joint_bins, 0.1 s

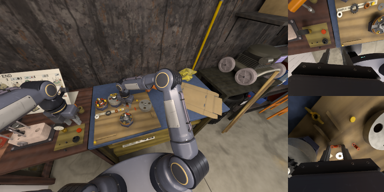R joints -13 57 14 76 -35 62 76, 540 -20 27, 0 0 -100, -55 -83 0, 36. L joints -15 3 -10 107 -20 72 -4, 373 256 204, 0 0 -100, -26 -97 0, 40. Torso joints 503. Base. Camera 49 -20 666, 65 -18 -74, -27 -96 0

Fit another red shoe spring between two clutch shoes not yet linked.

128 128 128 128 128 128 128 66 128 128 128 128 128 128 128 92 128 128 128 128
